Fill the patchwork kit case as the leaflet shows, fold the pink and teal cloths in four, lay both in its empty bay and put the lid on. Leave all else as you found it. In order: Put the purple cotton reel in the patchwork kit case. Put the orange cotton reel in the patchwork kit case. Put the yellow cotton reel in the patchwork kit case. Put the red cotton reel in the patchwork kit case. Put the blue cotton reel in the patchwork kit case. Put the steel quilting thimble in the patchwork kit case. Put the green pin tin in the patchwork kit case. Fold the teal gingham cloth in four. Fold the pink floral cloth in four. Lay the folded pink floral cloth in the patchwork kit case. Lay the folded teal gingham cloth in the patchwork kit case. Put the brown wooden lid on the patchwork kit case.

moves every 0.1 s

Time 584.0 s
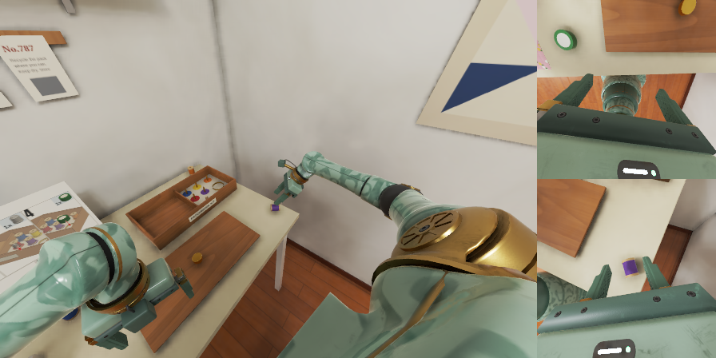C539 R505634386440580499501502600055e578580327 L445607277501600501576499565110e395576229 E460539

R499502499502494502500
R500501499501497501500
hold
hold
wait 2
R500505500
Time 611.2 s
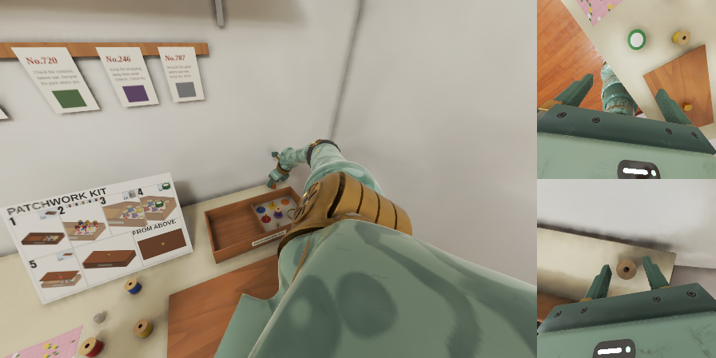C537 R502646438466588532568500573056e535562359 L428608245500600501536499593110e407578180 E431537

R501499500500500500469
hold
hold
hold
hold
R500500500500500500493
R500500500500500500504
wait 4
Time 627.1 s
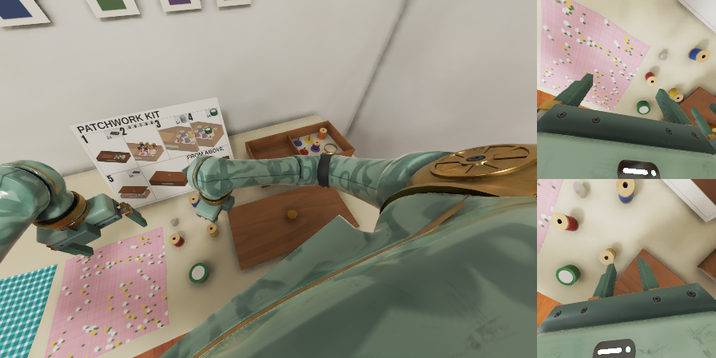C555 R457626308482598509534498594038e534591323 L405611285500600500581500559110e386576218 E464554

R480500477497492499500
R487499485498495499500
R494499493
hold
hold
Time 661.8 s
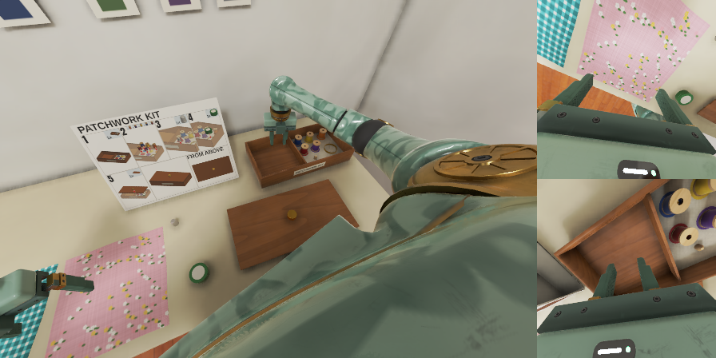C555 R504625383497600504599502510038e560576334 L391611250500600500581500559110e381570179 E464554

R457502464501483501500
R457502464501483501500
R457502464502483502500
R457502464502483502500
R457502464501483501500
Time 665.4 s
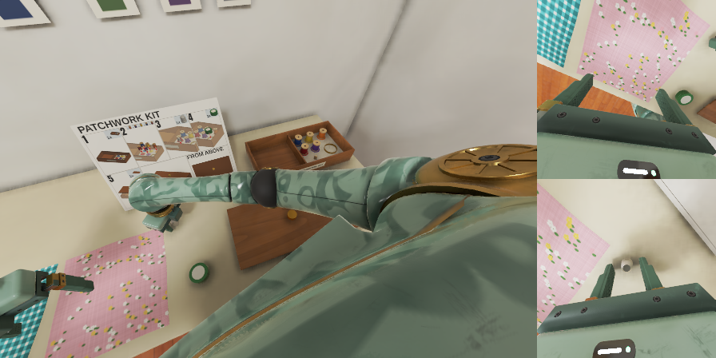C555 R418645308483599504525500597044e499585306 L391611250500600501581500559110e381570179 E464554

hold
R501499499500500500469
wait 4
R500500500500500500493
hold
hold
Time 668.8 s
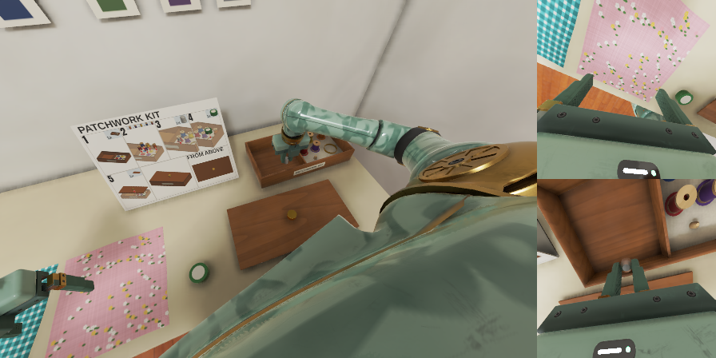C555 R516625364496599517597500526019e583574327 L391611250500600501581500559110e381570179 E464554

R550500527500515500500
R550501527500515500500
R550501526500515499500
R547500524500514499500
R540500521501512500500
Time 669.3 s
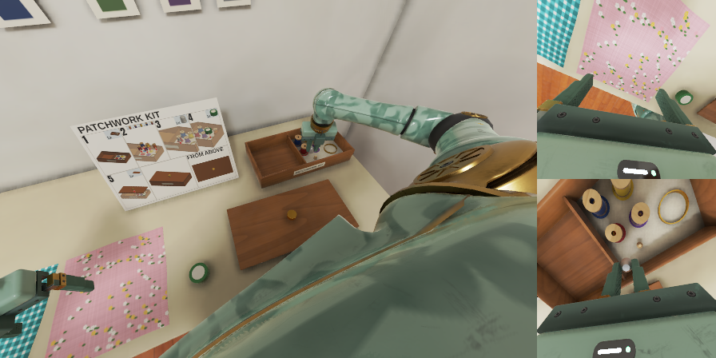C555 R541625378500599517600500499019e595562324 L391611250500600501581500559110e381570179 E464554

R529500516501509500500
R518500510500506499500
R509500504
R503499501500501500500
hold
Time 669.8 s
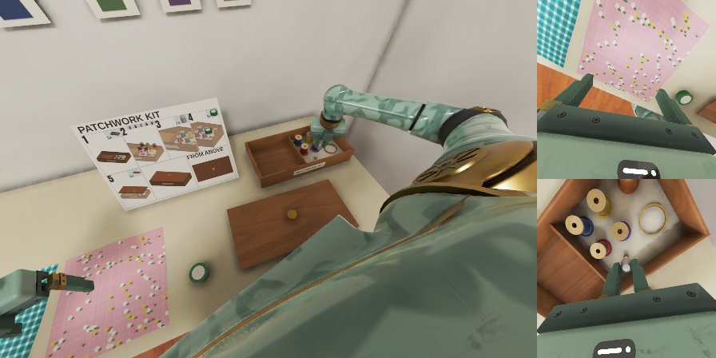C555 R548625382502599517600500491019e598559323 L391611250500600501581500559110e381570179 E464554

hold
hold
R499505500
R499510500
R499515500
R498519500
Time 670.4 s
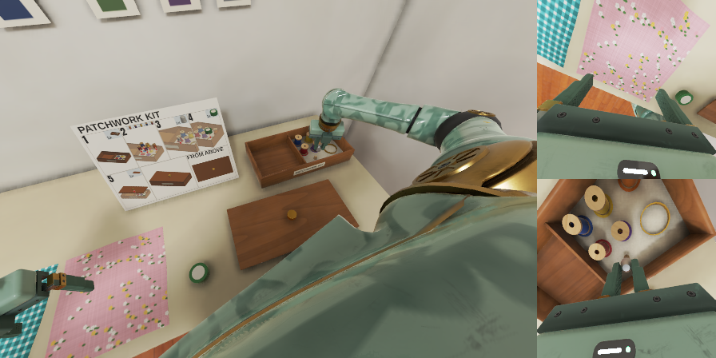C555 R547629382502599517600500492019e597561323 L391611250500600501581500559110e381570179 E464554

R498519500
R500517500
R500516499
R500516499
R500514499
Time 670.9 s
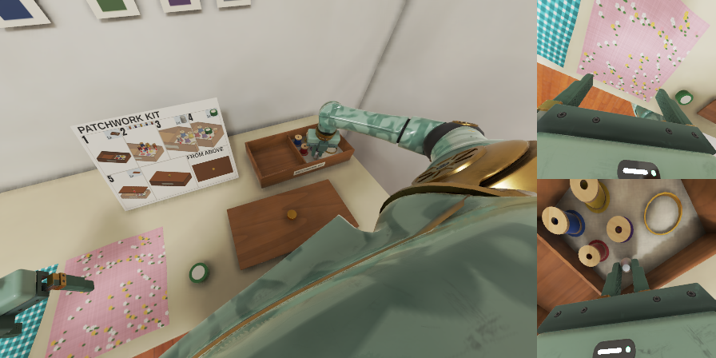C555 R547639382502599517600500491019e594567322 L391611250500600501581500559110e381570179 E464554

R500511500
R500506500
R500503499
hold
hold
R500500500
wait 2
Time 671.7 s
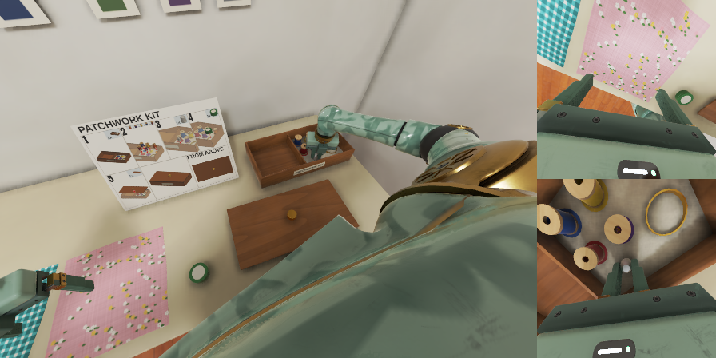C555 R547641382502599517600500491018e594569322 L391611250500600501581500559110e381570179 E464554

hold
R500500500500500500510
R500500500500500500508
hold
hold
R500497500
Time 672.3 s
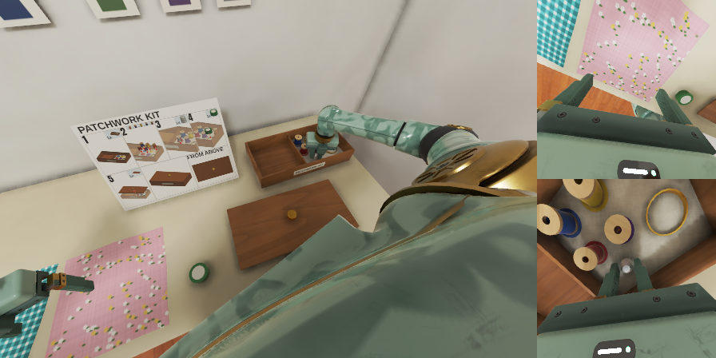C555 R547641382502599517600500491026e594569322 L391611250500600501581500559110e381570179 E464554

R500493499
R500485498
R499474497
R495467494500498500500
R487472485499495500500
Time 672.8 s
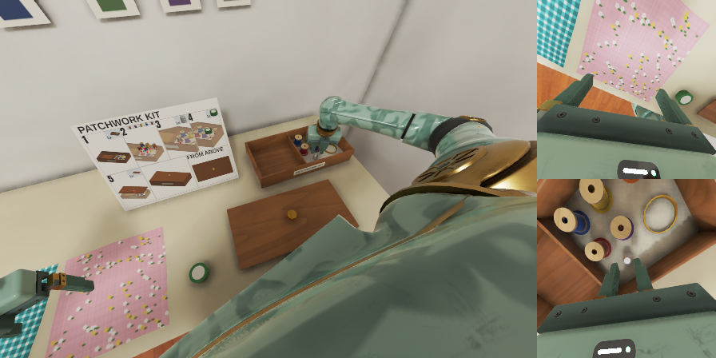C555 R546631381502598517600500492026e596563323 L391611250500600500581500559110e381570179 E464554

R478483476499492499500
R469493467498489499500
R464499461498488499500
R462501459498487500500
R463501459498487500500
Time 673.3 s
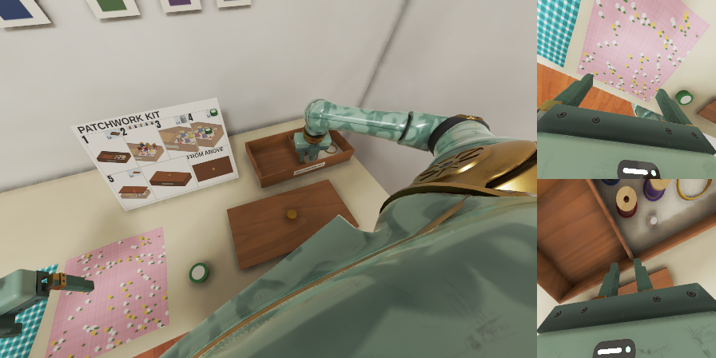C555 R530627364500599515599498512026e594565323 L391611250500600500581500559110e381570179 E464554

R463501459498487499500
R462501458498487499500
R462501458497487499500
R463501459497487499500
R462501458498487499500
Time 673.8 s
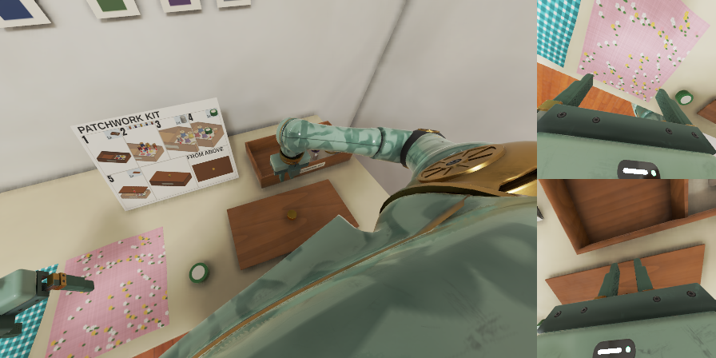C555 R511628342499599511594497535026e583575326 L391611250500600500581500559110e381570179 E464554

R462501458498487500500e466524502
R463501458498487500500e463523500
R463501459498487499500e460520501
R463501459498487499500e457517501
R463501459498487499500e456515499
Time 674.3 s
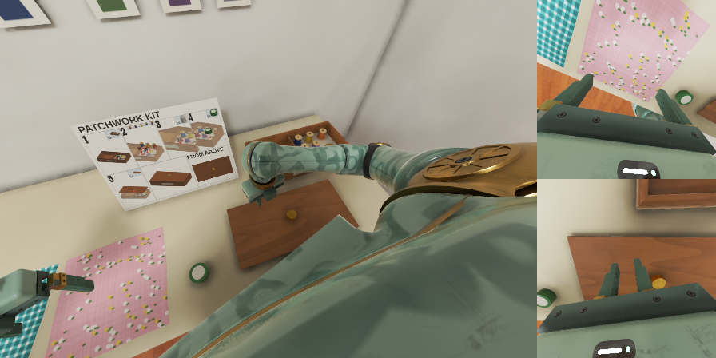C555 R491629320498600508583497556026e563586326 L391611250500600500581500559110e381570179 E464554

R463501458498487499500e454513497
R463500458498487500500e453511494
R463500458498487500500e452510491
R463501459498487499500e452508488
R463501459498487499500e452507485
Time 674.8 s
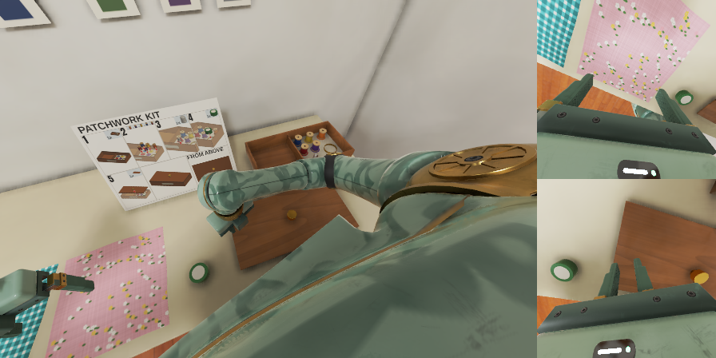C555 R470630296499600504565497576026e532593321 L391611250500600500581500559110e381570179 E464554

R463501458498487500500e454506481
R464501458498487500500e455505478
R465500460498487500500e458503475
R468500464498488500500e463502474
R473500471499490500500e471501476
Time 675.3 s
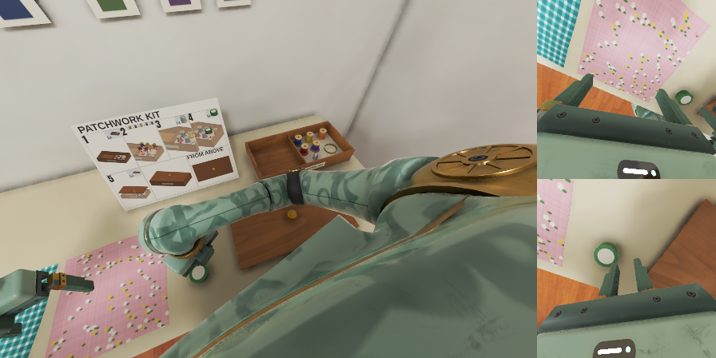C555 R453631277500600501548499588026e514594311 L391611250500600500581500559110e381570179 E464554

R482500479499494500500e481501482
R490500488499497500500
R496500495
R499499499500499501500
hold
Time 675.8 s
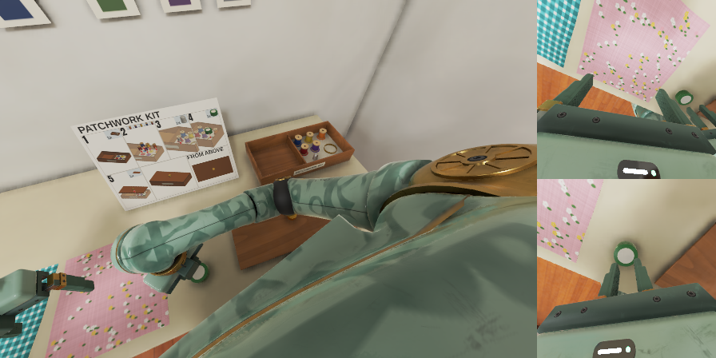C555 R448631271500600500542500591026e508594305 L391611250500600500581500559110e381570179 E464554

hold
hold
R500505500500500500540
R501510499500500500540
R501516498500500500540
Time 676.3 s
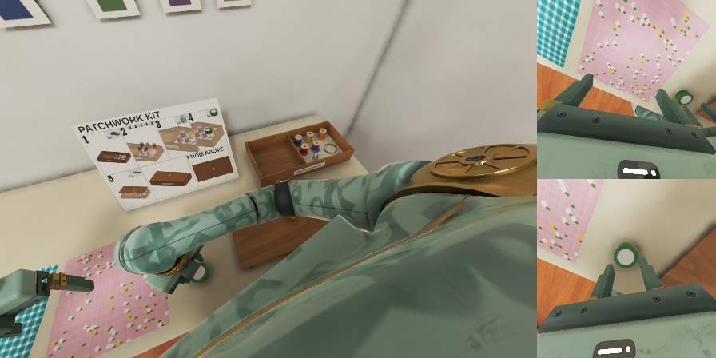C555 R448633271500600500542500591059e509595304 L391611250500600501581500559110e381570179 E464554

R501521498500500500517
R500524499e509513487
R500522500
R500518500
R500512500
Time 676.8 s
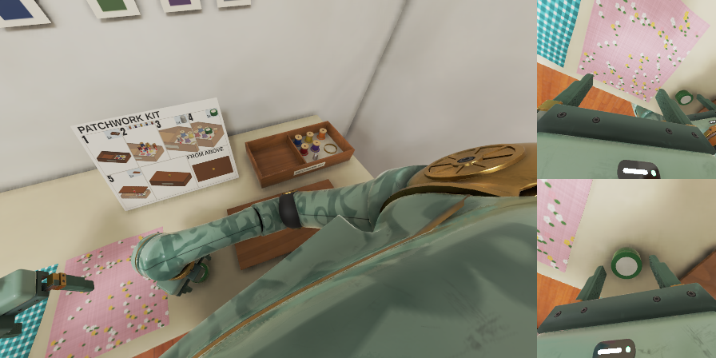C555 R448644270500600500542500591076e513600299 L391611250500600501581500559110e381570179 E464554

R500506500
hold
hold
hold
R501499500500500500466
hold
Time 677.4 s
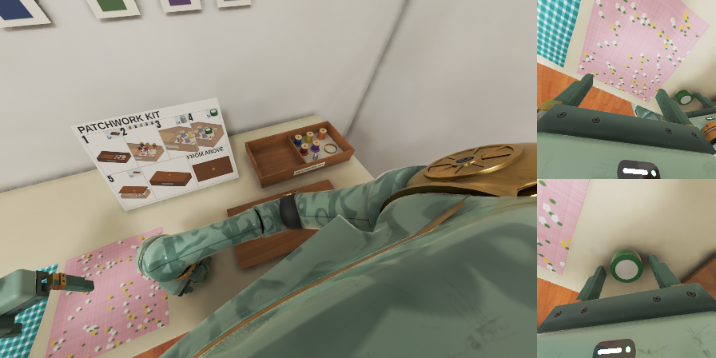C555 R448645270500600500542500591074e514600299 L391611250500600501581500559110e381570179 E464554

hold
hold
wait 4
R500494499
R500487500
R500474500
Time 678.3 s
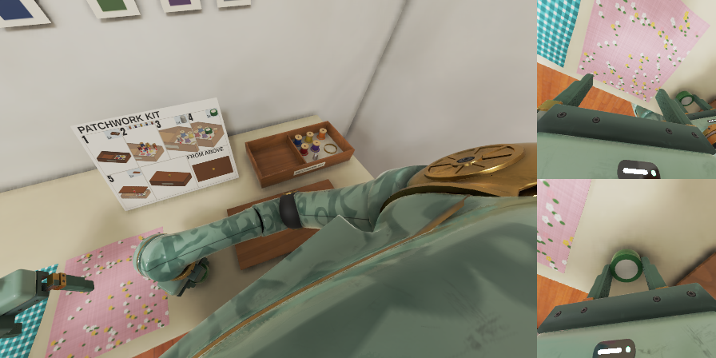C555 R448642270500600500542500591050e512599301 L391611250500600501581500559110e381570179 E464554

R502464501
R506462505500501500500
R511466512500503499500e495473535
R519476520500509499500e507475539
R527486527499514499500e521483536
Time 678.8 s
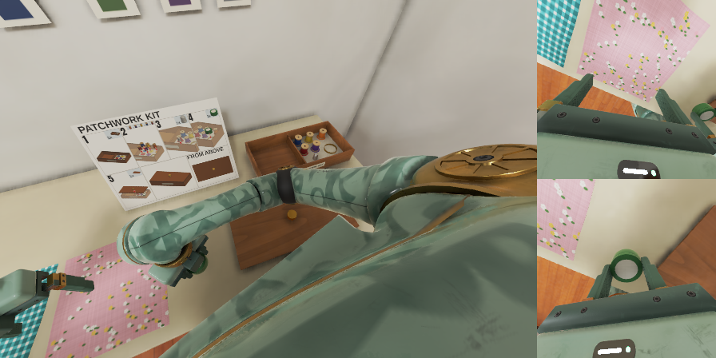C555 R452626275500600500547500588050e511590313 L391611250500600501581500559110e381570179 E464554

R533494533499517499500e535492531
R537498538500517499500e543494528
R539500540500518499500e548495524
R539501540500518499500e550495520
R538501539500518500500e551494516
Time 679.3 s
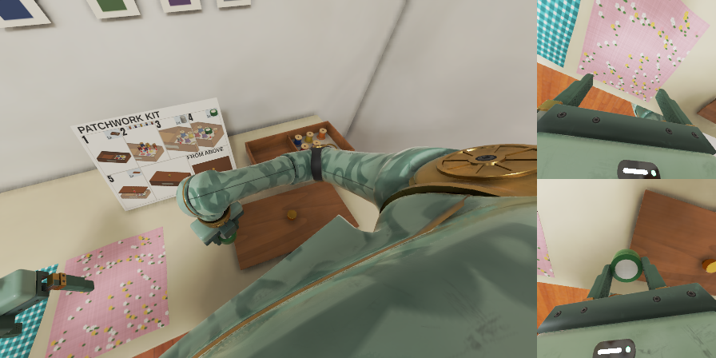C555 R470625294500600500572500570050e533587326 L391611250500600501581500559110e381570179 E464554

R539501540500518500500e552492512
R538500539500517499500e551491508
R538500540500517499500e550489505
R538500539500517499500e548487502
R538501539500517500500
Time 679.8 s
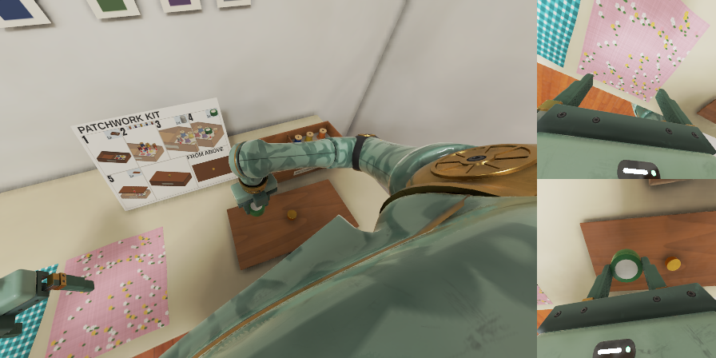C555 R490625315500600499590500544050e560582331 L391611250500600501581500559110e381570179 E464554

R538500539501517500500
R538501540501518499500
R537500539500518499500
R537500539500517500500e535482493
R538500539500517500500e532483491
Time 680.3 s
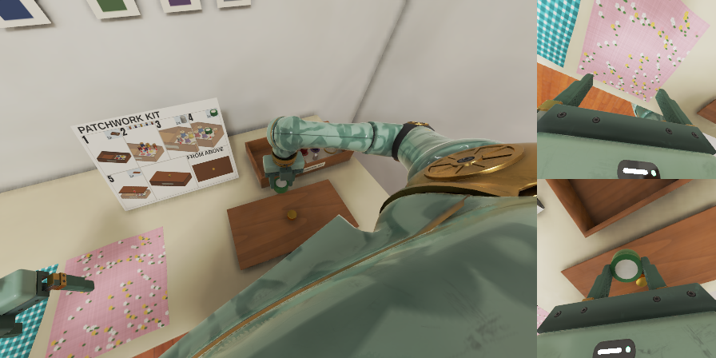C555 R510625336500600499599500514050e581572329 L391611250500600501581500559110e381570179 E464554

R538501539500517500500e528484491
R538500539501517499500e524483492
R538500539501517499500
R538500539501518500500
R538501539500517500500
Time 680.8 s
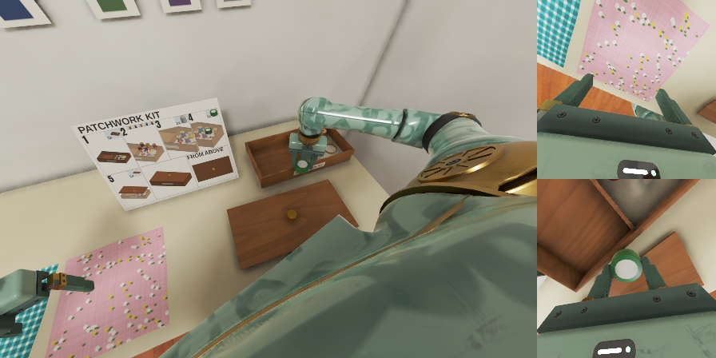C555 R529625357500600500598500482050e593563325 L391611250500600501581500559110e381570179 E464554

R538500539500517499500
R538500539500517499500
R537500539501517500500
R538500539501517500500
R538499539501517499500
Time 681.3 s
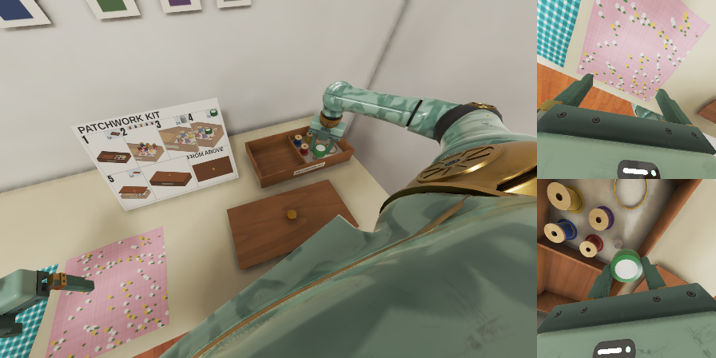C555 R551625380500600499587500450050e595558325 L391611250500600501581500559110e381570179 E464554

R537499539501517499500
R533500536501516499500
R529500531501514499500
R521500522501510499500
R512500513500506499500
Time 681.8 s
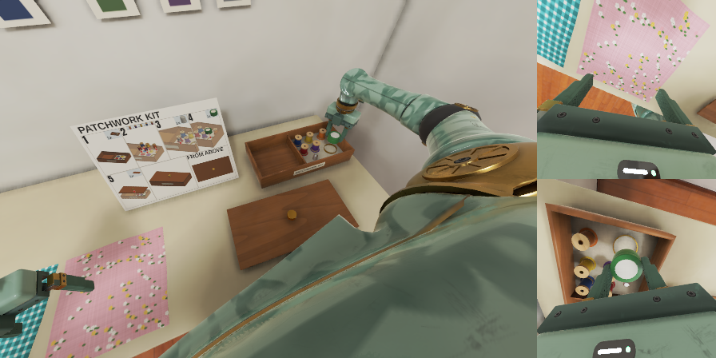C555 R565625395500600500572500431050e590561328 L391611250500600501581500559110e381570179 E464554

R505500506
hold
R500499500501500500500
hold
hold
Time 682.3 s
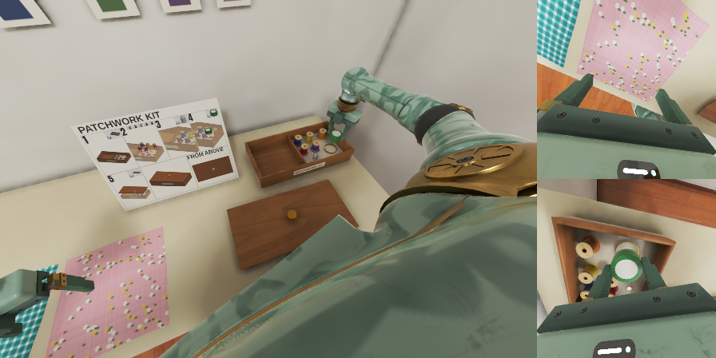C555 R566625397500600500571500429050e589561329 L391611250500600501581500559110e381570179 E464554

hold
R499503499501500499500
R499507499502500498500
R499513499504500496500
R500517499505500495500
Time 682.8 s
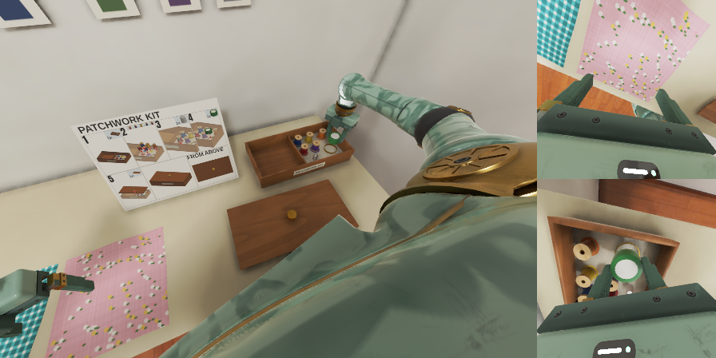C555 R566630397505600504571500429050e589562328 L391611250500600501581500559110e381570179 E464554

R500520499504500496500
R499520499503499497500
R499517499502499498500
R500512499502500499500
R500508499
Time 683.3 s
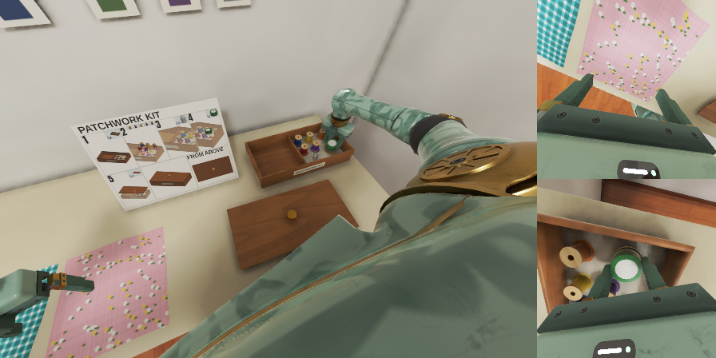C555 R566638396509599509571500430050e588566327 L391611250500600501581500559110e381570179 E464554

R500506499
R499504498
R498502498498500501500
R499503499495500505500
R500504500492500508500
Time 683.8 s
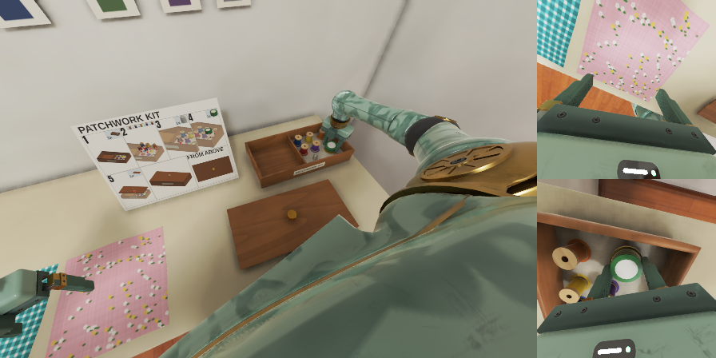C555 R565641396504600504571500430050e587568328 L391611250500600501581500559110e381570179 E464554

R500503500494500506500
R500501500
R500501500
hold
R500501500500500500510
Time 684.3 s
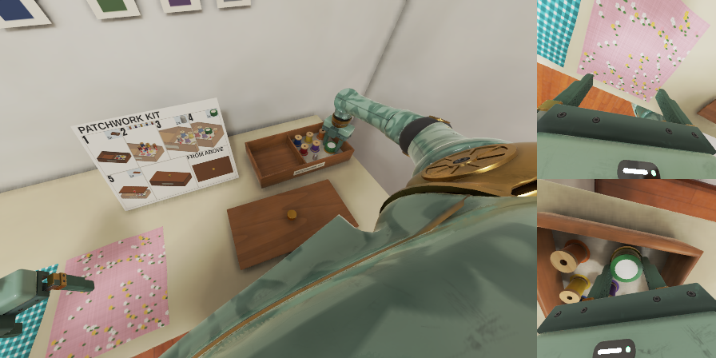C555 R565641396500600500571500430056e584568329 L391611250500600501581500559110e381570179 E464554

R500501500500500500508
R500499500
R500494500
R501487499
R501476499
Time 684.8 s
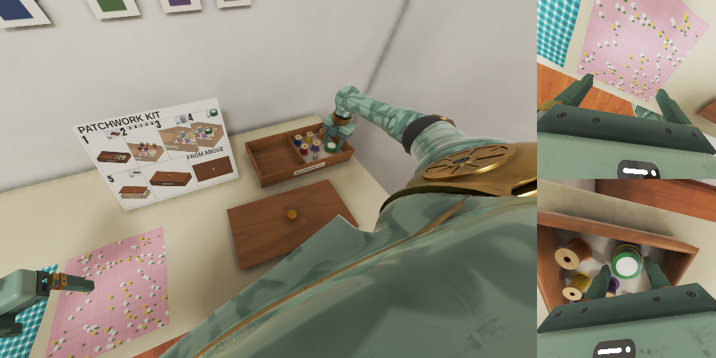C555 R565638396500600500571500430058e585567328 L391611250500600500581500559110e381570179 E464554

R503466497
R510461488
R518462477
R521469471
R521477472
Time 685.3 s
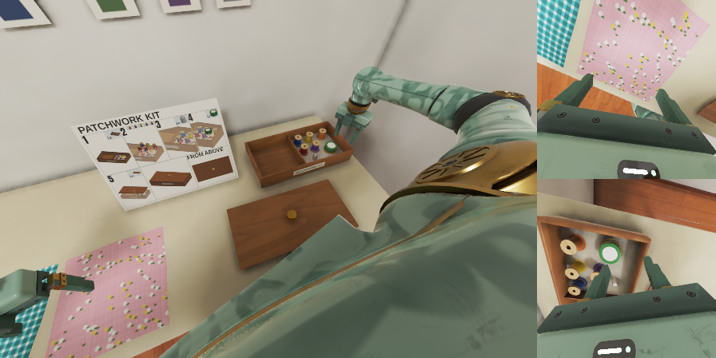C555 R573619386501600501571500430058e603547322 L391611250500600501581500559110e381570179 E464554

R515485478498501501500
R509491486
R505496493
hold
hold
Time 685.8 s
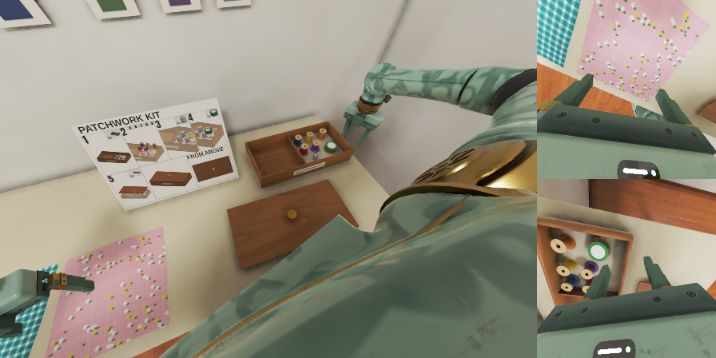C555 R576617382500600500571500429058e605540320 L391611250500600500581500559110e381570179 E464554

hold
B500502501
B502508503
L500500499 B504517506
B506526509
B508535512
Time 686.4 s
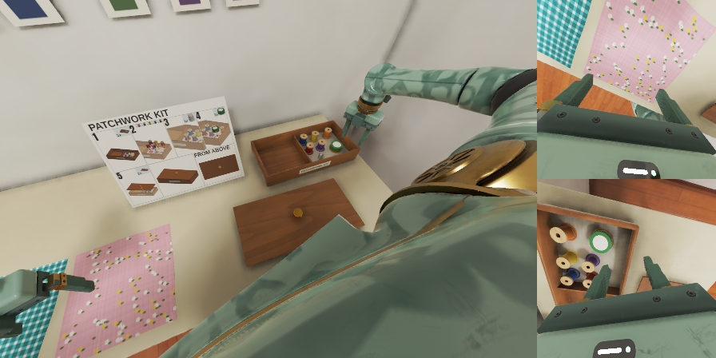C555 R576617382500600499571500429058e605540320 L391611250500600500581500559110e381570179 E464554

B509543514
B510550517
B512557519
B513562521
B514565522
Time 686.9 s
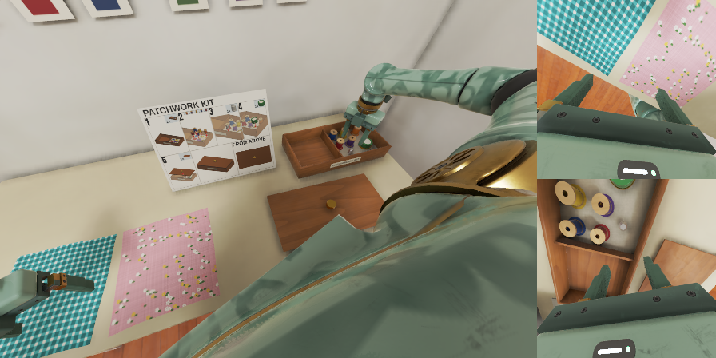C555 R576617382500600499571500429058e605540320 L391611250500600500581500559110e381570179 E464554

B514569524
B514570524
B514571524
B515570524
B514568523
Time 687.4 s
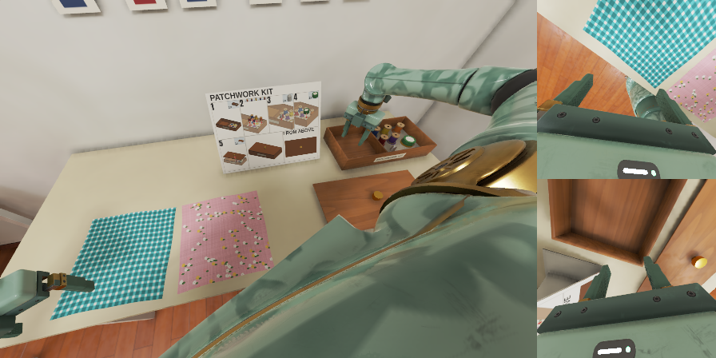C555 R576617382500600499571500429058e605540320 L391611250500600501581500559110e381570179 E464554

B513564522
B513560520
B512554519
B510547516
B508540514
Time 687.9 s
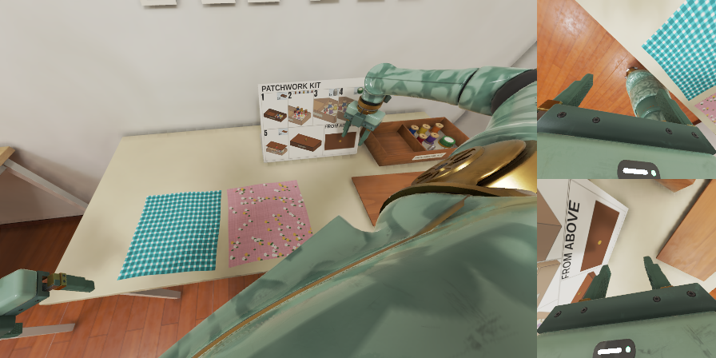C555 R576617382500600499571499429058e603540320 L391611250500600501581499559110e380570178 E464554

B507532511
B505523508
B503513504
hold
hold
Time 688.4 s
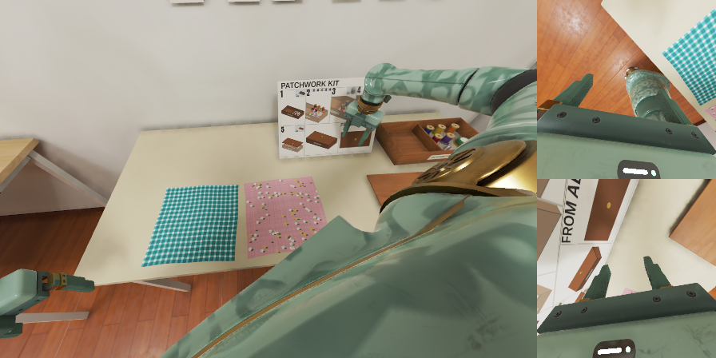C555 R576617382500600500571499429058e605540320 L391611250500600501581499559110e382570179 E464554

hold
hold
hold
hold
hold
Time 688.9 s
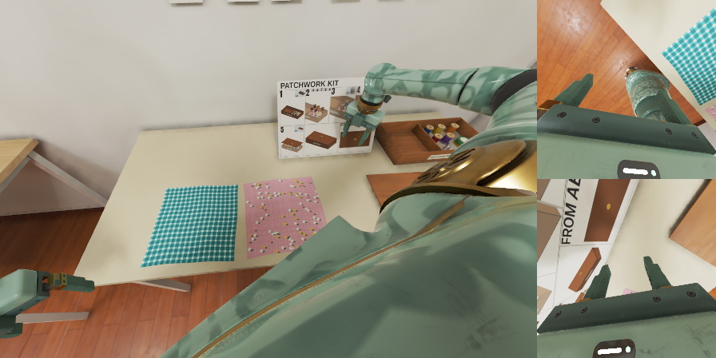C555 R576617382500600499571500429058e605540320 L391611250500600501581500559110e381570179 E464554

E504500
E524499
E556497
E589496
E611495
